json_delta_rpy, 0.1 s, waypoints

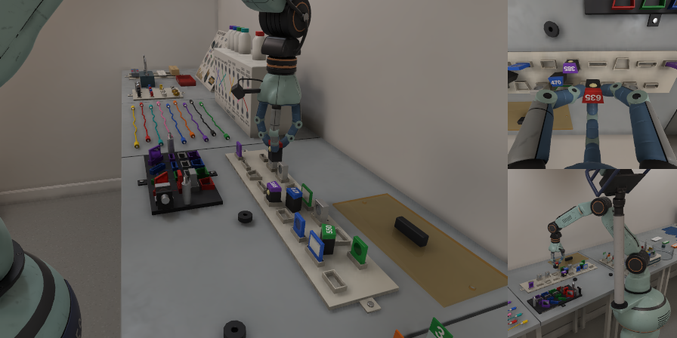R 477 226 128, -1 0 -100, 52 85 -1, 20, tips 0 -19 146, 18 12 146, -12 7 145. Base. Camera 185 -399 393, 32 84 -43, 94 -35 3

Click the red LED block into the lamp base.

{"arm": {"position": {"x": -47.8, "y": 22.5, "z": 2.0}, "rotation": {"roll": 0.0, "pitch": 0.0, "yaw": -0.1}, "grip": 0.04, "thumb": {"thumb_x": 0.0, "thumb_y": 22.8, "thumb_z": -11.9}, "index": {"index_x": -27.0, "index_y": -19.0, "index_z": -19.0}, "middle": {"middle_x": 24.7, "middle_y": -13.8, "middle_z": -17.8}}, "base": {"forward": 0.5, "left": 0.3, "turn_left": 0.0}}
